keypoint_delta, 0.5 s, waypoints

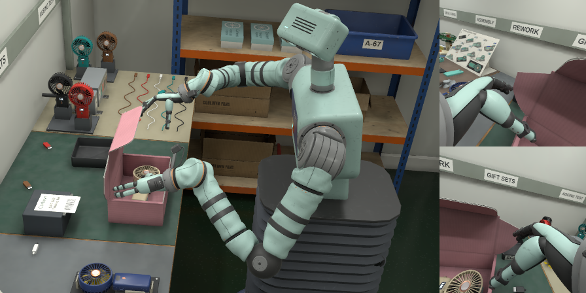R -139 954 1649, -38 80 -46, -89 -18 41, 81, tips 12 -10 103, 18 90 104, 3 89 105. L -177 995 1355, -62 50 60, 70 1 72, 81, tips 13 10 103, 18 -88 105, 3 -90 105. Base. Camera 1162, 4 53 85, 100 -7 0

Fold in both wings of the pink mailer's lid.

R479563542423430447468466514t500500499i500499501m500500500 L473490478509519492509520492t500500500i500499499m500500500 B500500500
